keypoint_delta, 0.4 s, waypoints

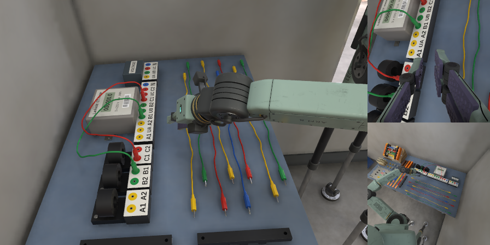R -44 467 517, -45 69 56, 89 39 23, 18. Base. Camera 617, -4 68 73, 100 6 0

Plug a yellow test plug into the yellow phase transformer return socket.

R490477427564567449571549434 B500500500
